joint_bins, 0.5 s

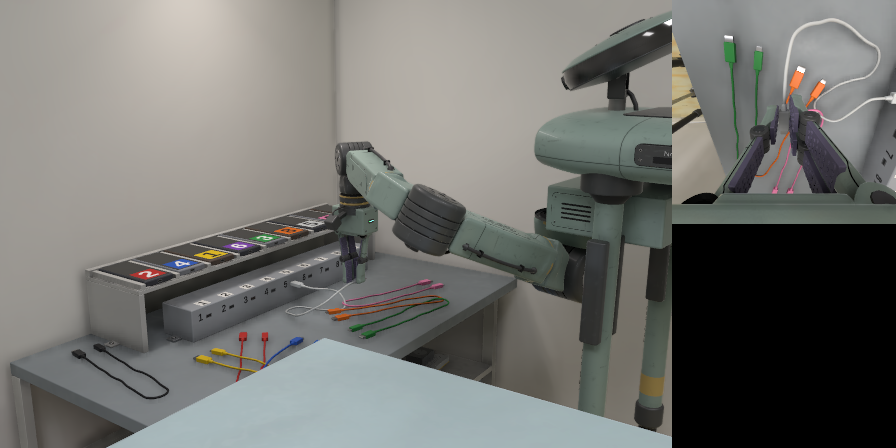R joints -81 112 75 110 -116 -96 54, 627 151 100, -1 0 -100, 100 5 -1, 12. Torso joints 587. Base. Camera -376 1259 570, 67 -70 -23, -73 -69 -2

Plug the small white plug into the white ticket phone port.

169 131 120 120 124 120 19 0 129 128 128 128
